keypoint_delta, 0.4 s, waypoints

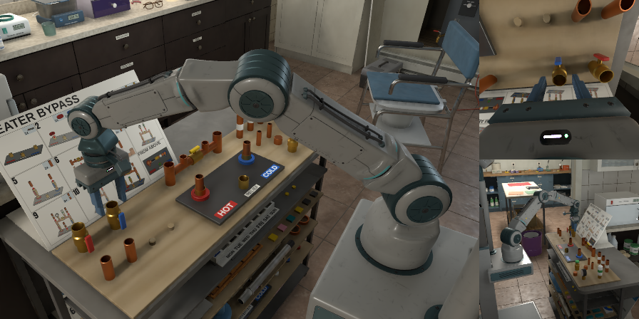R -284 613 689, 1 100 0, -60 0 -80, 52. Base. Camera 696, 1 58 82, 100 -2 0

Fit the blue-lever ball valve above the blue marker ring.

R500538500500500499499500500 B500500500
